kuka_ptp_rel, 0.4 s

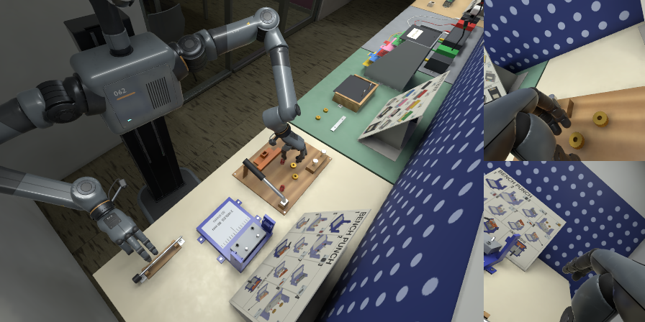R joints -18 89 -24 136 -28 -36 103, 479 -244 139, 49 8 -87, 86 13 50, 96, tips 17 -13 122, 29 106 123, 6 107 125, -13 40 67. L joints 73 96 -96 112 -130 54 -83, 498 400 61, 3 -4 -100, -73 -69 0, 38, tips 17 -20 124, 26 -74 125, 6 -74 124, -13 -40 67. Torso joints 672. Base. Camera 821 -183 874, -44 40 -80, 64 77 4

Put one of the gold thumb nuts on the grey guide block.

R: PTP_REL {A1 -0.02, A2 -0.01, A3 0.03, A4 -0.05, A5 0.00, A6 0.06, A7 0.03}
L: PTP_REL {A1 0.12, A2 -1.12, A3 0.79, A4 -1.19, A5 1.24, A6 4.26, A7 4.01}
L: GRIP(37.8)
